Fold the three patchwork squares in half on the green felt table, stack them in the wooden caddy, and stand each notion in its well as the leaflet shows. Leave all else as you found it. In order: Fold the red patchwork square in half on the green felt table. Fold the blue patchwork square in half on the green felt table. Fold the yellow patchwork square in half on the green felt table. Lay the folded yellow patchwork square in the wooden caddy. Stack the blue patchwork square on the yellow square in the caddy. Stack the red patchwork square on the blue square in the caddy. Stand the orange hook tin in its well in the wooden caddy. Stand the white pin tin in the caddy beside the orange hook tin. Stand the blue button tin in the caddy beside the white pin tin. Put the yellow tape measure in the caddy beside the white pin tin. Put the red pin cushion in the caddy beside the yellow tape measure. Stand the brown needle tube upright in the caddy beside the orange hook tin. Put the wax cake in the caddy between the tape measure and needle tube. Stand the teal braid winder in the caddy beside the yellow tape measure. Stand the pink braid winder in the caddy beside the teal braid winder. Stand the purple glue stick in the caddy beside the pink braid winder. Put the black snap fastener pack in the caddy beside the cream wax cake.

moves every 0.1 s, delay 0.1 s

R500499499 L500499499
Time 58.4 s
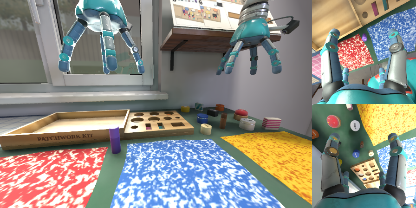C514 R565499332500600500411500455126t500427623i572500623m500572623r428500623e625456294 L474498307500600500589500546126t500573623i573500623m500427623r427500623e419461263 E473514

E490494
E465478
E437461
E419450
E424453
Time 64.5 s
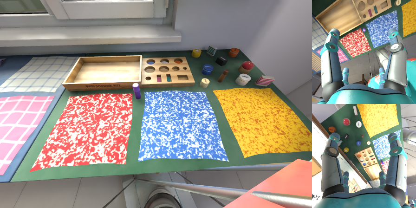C555 R576482333500600500407500463126t500427623i572500623m500572623r428500623e633446293 L483481317500600500592500538126t500573623i573500623m500427623r427500623e427439273 E478555

R489509497500490500500t500511500i489500500m500489500r511500500 L490504494500491500500t500489500i488500500m500512500r512500500
R487510496500490500500t500509499i490500499m500490499r510500499 L489504493500490500500t500491500i489500500m500511500r511500500
R485512496500489500500t500506500i490500500m500490500r510500500 L488506491500489500500t500494500i489500500m500511500r511500500
R484514495500488500500t500505500i489500500m500489500r511500500 L486507490500488500500t500495500i489500500m500511500r511500500
R482515494500488500500t500505500i488500500m500488500r512500500 L484508490500488500500t500495500i489500500m500511500r511500500
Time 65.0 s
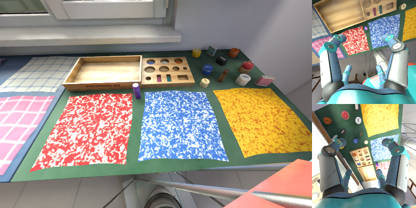C555 R570487331500600500415500447101t500442623i557500623m500557623r443500623e631451297 L478484313501600500584500554101t500558624i556500624m500444624r444500624e420440271 E478555

R480516493500488500500t500506500i489500500m500489500r511500500 L483508489500488500500t500494500i489500500m500511500r511500500
R478517492500487500500t500507500i489500500m500489500r511500500 L482509488500487500500t500492500i489500500m500511500r511500500
R476518491500486500500t500508500i488500500m500488500r512500500 L481510487500486500500t500492500i488500500m500512500r512500500
R475519490501486500500t500509500i488500500m500488500r512500500e485514516 L481512486500486500500t500491500i488500500m500512500r512500500
R474519489501486500500t500509500i488500500m500488500r512500500e485508515 L480513485500486500500t500492500i489500500m500511500r511500500
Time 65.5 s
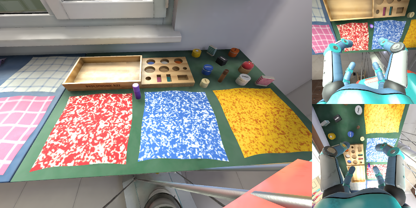C555 R558497327500600499431500428076t500451623i541500623m500541623r459500623e625460306 L469489307501600500568499573075t500548624i540500624m500460624r460500624e408442267 E478555

R473519488500485500500t500511500i494500500m500494500r506500500e480511517 L480513483500485500500t500489500i494500500m500506500r506500500
R472520487500485500500t500512500i495500500m500495500r505500500 L480513483500485500500t500488500i495500500m500504500r505500500
R471521486500485500500t500504499i497500499m500497499r503500499 L479515483499485500500t500496499i497500499m500503499r503500499
R470520485500484500500t500509497i483500494m500483494r517500494 L479515482500485500500t500490497i483500494m500517494r517500494
R469520483500484500500t500504500i499500500m500499500r501500500 L479517480500484501500t500496500i499500500m500501500r501500500
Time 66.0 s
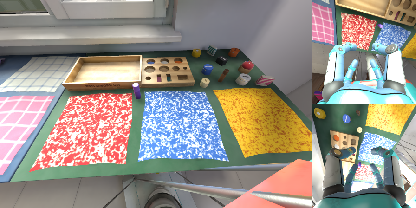C555 R543508321500600500454500411050t500466623i530500623m500530623r470500623e613467315 L457497299501600500545500589050t500534623i530500623m500470623r470500623e395446261 E478555

R468520482500484500500t500510498i488500496m500488496r512500496e469514515 L480518480500484501500t500489497i487500495m500513495r513500495
R468520482500484500500t500520492i477500488m500477488r523500488e468506515 L481518480500484500500t500500501i508500502m500493502r492500502
R468520481501484500500t500499501i506500502m500506502r494500502 L481519480500484500500t500501501
R468520480501484500500 L481521479500484500500i509500503m500491503r491500503
R468519479500484500500i519500507m500519507r481500507 L482520479500484500500
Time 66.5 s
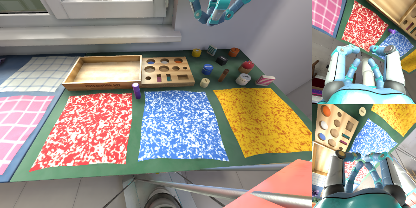C555 R526520311501600500483500401014t500482618i510500616m500510616r490500616e596475323 L446508288500600501516499599039t500528622i525500622m500475622r475500622e384450251 E478555

R468519478500484500500 L483522479499484500500
R468518478500484500500 L484523479500484500500
R468518478500484500500 L486524480500485500500
R469518477500484500500 L487524480500485500500
R470518476500485500500 L488524481500485500500
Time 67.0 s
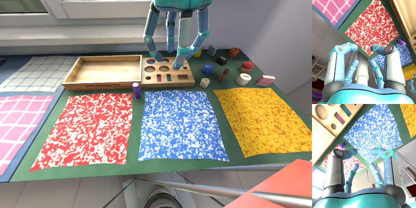C555 R508531300501600500514500401044t500471623i529500623m500529623r471500623e574485326 L437521277500600500486500599045t500529623i529500623m500471623r471500623e375456241 E478555

R470517476500485500500 L489525481500485500500e490511486
R471517476500485501500 L491526483500485500500
R473517477500485501500 L492526484500485500500
R475517477500486500500 L493526485500486500500
R475517477500487500500 L494526487500487500500
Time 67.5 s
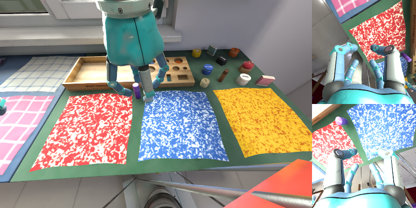C555 R492541287500600500541500409045t500471623i529500623m500529623r471500623e554491322 L431536268500600500458500591045t500529623i529500623m500471623r471500623e370464233 E478555

R477517478500487500500 L495526488500487500500
R479517479500487500500 L496525490500487500500
R481517480500488500500 L498524491500488500500
R483517481500489501500 L498523493500489500500
R485518482500489501500 L498522494500489501500e501514497
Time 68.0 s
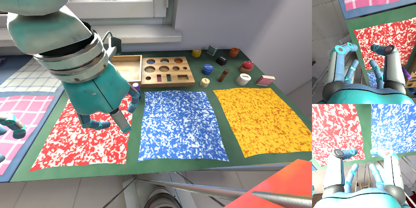C555 R479551275501600500562499422045t500471623i529500623m500529623r471500623e539496315 L429550262500600500438501578045t500529623i529500623m500471623r471500623e368474228 E478555

R487518483500490500500 L499521495501490501500
R490517485500491500500 L500519496501492500500
R493517487500493500500 L500518497500493500500
R495516489500496500500 L500516498500496500500
R497515491 L500514499
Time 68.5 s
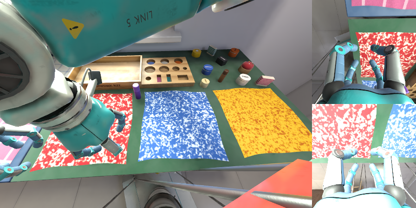C555 R473562266500600500575499434045t500471623i529500623m500529623r471500623e531500308 L428562260500600500425500566045t500529623i529500623m500471623r471500623e369482227 E478555

R498513493 L500512499
R499510494 L500509499
R500506497 L500504499
hold
hold
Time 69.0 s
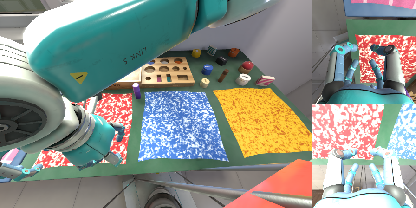C555 R472569263501600500576499435045t500471623i529500623m500529623r471500623e529503305 L428569260500600500424500565045t500529623i529500623m500471623r471500623e370486226 E478555

hold
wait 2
R501497499 L500498499
hold
L501498499
L501498500
